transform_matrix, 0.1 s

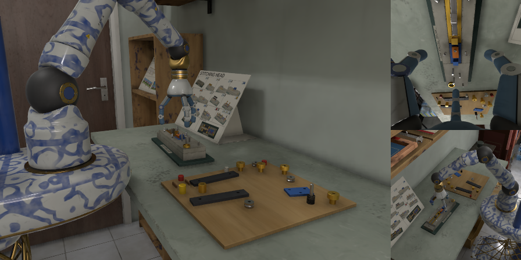R 470 222 115, -3 -8 -100, 81 -59 2, 120, tips 0 -68 147, 59 34 147, -59 34 147. Base. Camera 39 -784 351, 42 87 -24, 90 -44 -1
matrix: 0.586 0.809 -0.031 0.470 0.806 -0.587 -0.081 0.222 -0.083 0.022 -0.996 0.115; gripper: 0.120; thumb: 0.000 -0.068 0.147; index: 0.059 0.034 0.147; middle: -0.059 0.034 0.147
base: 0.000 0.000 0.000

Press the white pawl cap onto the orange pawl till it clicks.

matrix: 0.662 0.749 -0.026 0.472 0.745 -0.662 -0.082 0.196 -0.078 0.035 -0.996 0.116; gripper: 0.104; thumb: 0.000 -0.062 0.147; index: 0.050 0.029 0.147; middle: -0.049 0.029 0.147
